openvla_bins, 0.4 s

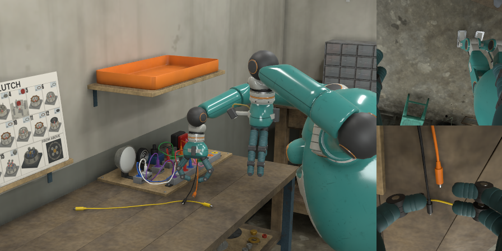R 22 202 1908, -4 99 10, 98 6 -20, 27, tips 0 -22 129, 12 21 130, -12 22 130. L 176 85 1311, 0 96 26, 26 -25 93, 126, tips 0 75 145, 12 -74 147, -12 -74 147. Base. Camera 752, 0 -96 -26

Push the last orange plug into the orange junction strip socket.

130 142 135 132 123 142 55 128 128 128 128 128 128 128 128 128 128 128 128 128 128 128 255 128 128 128 128 128 128 128 128 128 128 128 128
